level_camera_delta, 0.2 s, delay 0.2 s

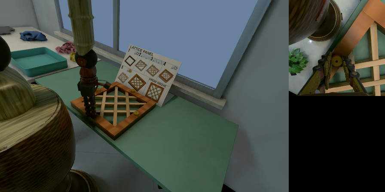R -201 504 543, 0 100 0, 1 0 100, 26. Base. Camera 567, 7 57 82, 99 -12 0

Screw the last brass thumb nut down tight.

R500498500500655500490 B500500500
